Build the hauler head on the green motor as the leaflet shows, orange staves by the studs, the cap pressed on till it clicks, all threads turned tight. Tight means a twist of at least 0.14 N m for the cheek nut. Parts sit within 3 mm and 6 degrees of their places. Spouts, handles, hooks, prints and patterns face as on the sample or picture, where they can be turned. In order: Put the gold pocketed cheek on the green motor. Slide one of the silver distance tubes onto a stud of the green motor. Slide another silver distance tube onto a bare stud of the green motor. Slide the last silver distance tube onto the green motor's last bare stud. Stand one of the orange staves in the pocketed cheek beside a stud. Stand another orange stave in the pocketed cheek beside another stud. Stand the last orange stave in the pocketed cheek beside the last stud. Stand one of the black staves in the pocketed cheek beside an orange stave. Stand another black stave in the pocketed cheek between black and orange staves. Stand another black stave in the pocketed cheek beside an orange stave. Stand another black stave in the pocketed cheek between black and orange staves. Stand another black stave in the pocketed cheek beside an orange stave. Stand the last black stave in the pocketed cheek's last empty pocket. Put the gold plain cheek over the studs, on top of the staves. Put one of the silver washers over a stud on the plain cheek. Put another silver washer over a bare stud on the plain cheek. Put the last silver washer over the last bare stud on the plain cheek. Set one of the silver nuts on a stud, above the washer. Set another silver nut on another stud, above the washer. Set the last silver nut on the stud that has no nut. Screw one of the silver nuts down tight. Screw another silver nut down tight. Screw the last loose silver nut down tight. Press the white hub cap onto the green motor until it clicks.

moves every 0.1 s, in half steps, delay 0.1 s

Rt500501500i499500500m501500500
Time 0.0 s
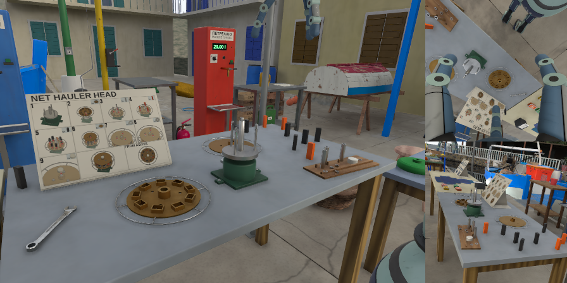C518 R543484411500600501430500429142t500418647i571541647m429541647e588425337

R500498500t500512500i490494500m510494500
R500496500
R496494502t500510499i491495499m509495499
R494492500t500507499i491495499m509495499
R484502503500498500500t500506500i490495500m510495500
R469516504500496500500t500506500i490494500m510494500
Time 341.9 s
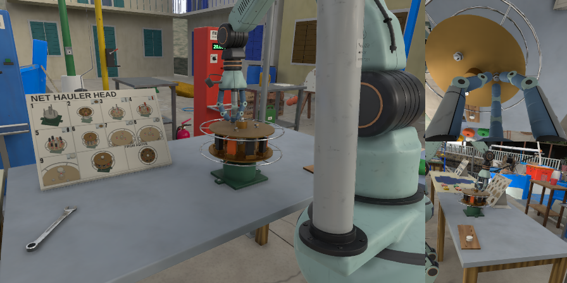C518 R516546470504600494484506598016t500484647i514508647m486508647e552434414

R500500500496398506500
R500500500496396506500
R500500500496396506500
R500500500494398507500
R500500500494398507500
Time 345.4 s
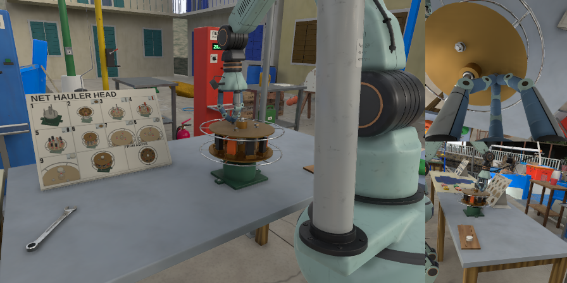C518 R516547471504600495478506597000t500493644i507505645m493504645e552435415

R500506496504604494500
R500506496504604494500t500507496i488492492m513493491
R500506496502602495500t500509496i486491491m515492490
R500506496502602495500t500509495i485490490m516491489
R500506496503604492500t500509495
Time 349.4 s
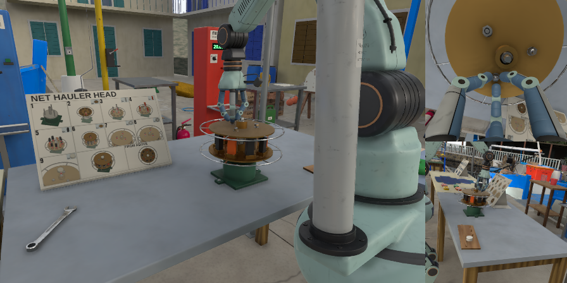C518 R516546470504600495415500447016t500484647i514508646m486508647e552434414

R500504500495414504500t500505500i496498500m504497500
R500508500497436503500
R500510500499456503500t500503500i498499500m502499500
R500506500499478503500t500506497i493496496m508496496
hold
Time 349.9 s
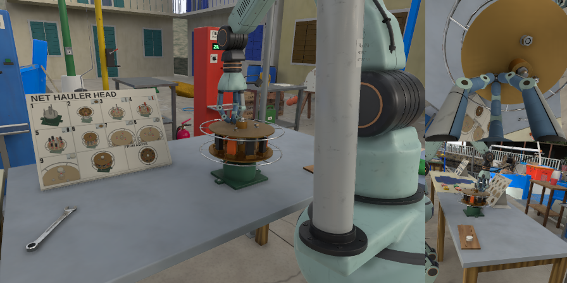C518 R516547471504600495469496405009t500488647i510506646m489506647e552435415

Ri494496497
Rt500505498i497497499
R501504497499504498500i495497498m504497498
R502504499501524497500t500503499i494497497m505497497
R500504500503546497500t500503499m506496497
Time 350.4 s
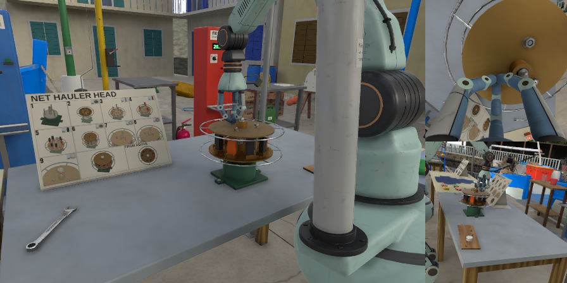C518 R516547470504600494471496404000t500493644i508504645m493504645e552435415

R500504500502572495500t500504498i493496496m507496496
R500504500502594495500i492495495m508495495
R502504499504602494500t500505497i491495494m509495494
R502504499503604492500t500506497i490494494m510494494
R502504499503604492500t500507496i489494493m512494493
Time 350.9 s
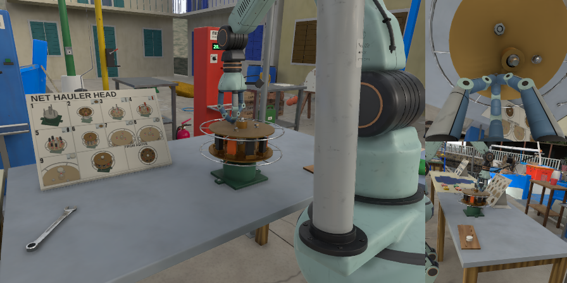C518 R516547470504600495416500445000t500493644i507504645m493504645e552435415

R502504499504604494500t500508495i488493492m513493492
R501504497504604494500t500508496m512494493
R501504497503604492500
R501504497503604492500
R501504497503604492500
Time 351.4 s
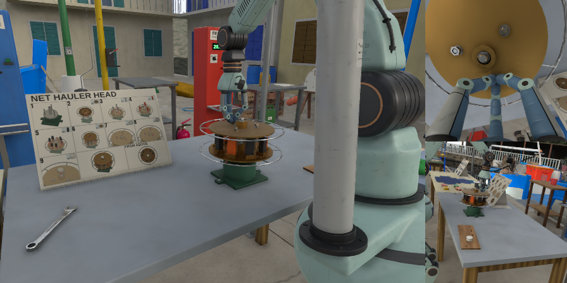C518 R516547471504600495407505537000t500493645i507504645m493503645e552435415

R501506497504604494500t500507496i489494493m511494493
R501506497504604494500t500506497i490494494
R501506497503602492500m510494494
R501506497503606492500t500505497i491494494
R501506497504606494500m510494494
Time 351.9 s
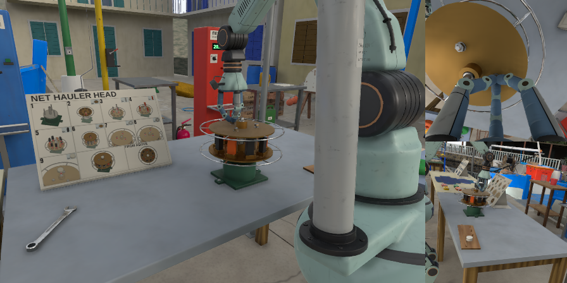C518 R516547471504600495478506597000t500493644i507505645m493504645e552435415

R501506497504606494500
R499506498504604494500
R499506498503602492500t500506497i489493493m512493492
R499506498503602492500
R499506498504604494500
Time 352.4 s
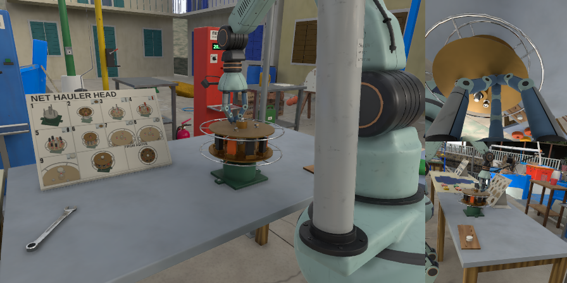C518 R516547471504600495568501573000t500494644i507505645m493504645e552435415

R501506497504604494500
R499506498504602494500t500506497
R499506498504606494500
R499506498504604494500
R499506498501594493500
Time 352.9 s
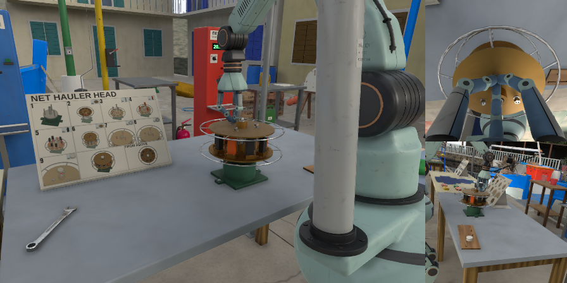C518 R516547471504600495599496485000t500494644i507505645m493505645e552435415

R499506498502582495500i489493493m511493493
R499506498502560495500t500502498i493495495m507495495
R499504498501536497500t500495501i500499499m499500499
R500498500500504500500t500491502i506503501m493503501
R500494500499474503500t500491503i506504502m492504502
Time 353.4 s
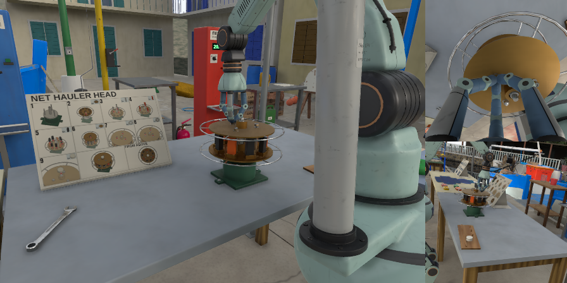C518 R516547470504600494571493430000t500493643i508505645m493504645e552435415

R500494500497446503500t500493502i506504502
R500496500497426503500t500498501i503502501m497502501
R500500500496410506500
R500500500496402506500
R500500500496400506500
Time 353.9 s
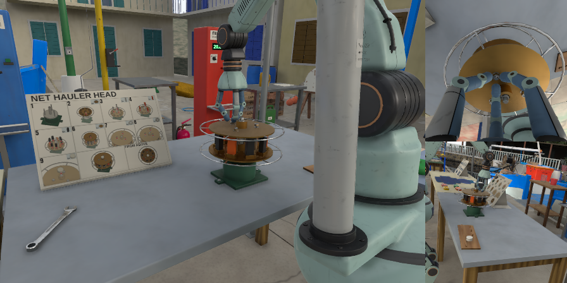C518 R516546470504600494597495478017t500484646i514509647m486508646e552435415

R500500500494398507500i500499500
R500500500494396507500
R500500500497396508500
R500500500497398508500
R500500500496398506500
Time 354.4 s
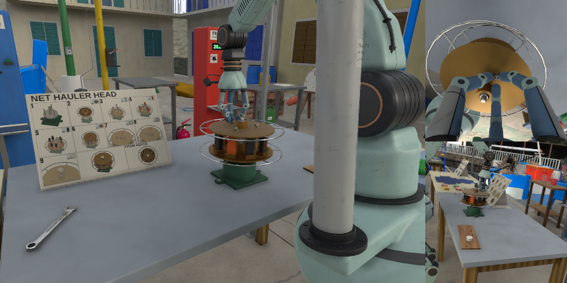C518 R516546470504600494573501568017t500484646i514508647m486508646e552435414

R500500500496398506500
R500500500496398506500
R500500500496398506500
R500500500494398507500
R500500500494396507500
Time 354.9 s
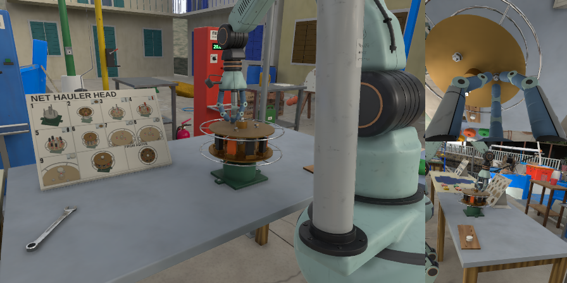C518 R516546470504600495485506599017t500484646i514508647m486508646e552434414

R500502500496396506500
R500502500496396506500
R500500500496398506500
R500500500496396506500
R500500500496396506500
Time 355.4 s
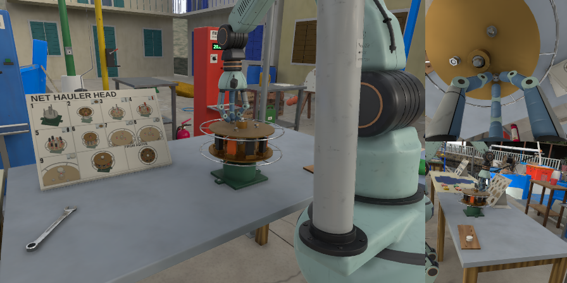C518 R516546470504600494409506542017t500484646i514508647m486508646e552435415

R500500500496400506500
R500500500496398506500
R500500500496396506500
R500500500496400506500
R500502500496406506500
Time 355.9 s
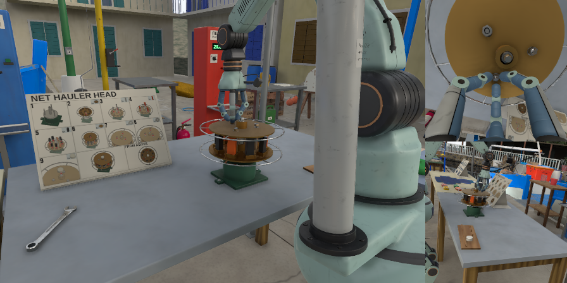C518 R516546470504600495415501447017t500484646i514508647m486508646e552435414

R500504500496414506500t500505500i495498500m504498500
R500506500497436503500
R500508500499456503500i496498500m504498500
R500506500498478501500t500503499i496497498m504498498
Rt500505497i494496496m506496496
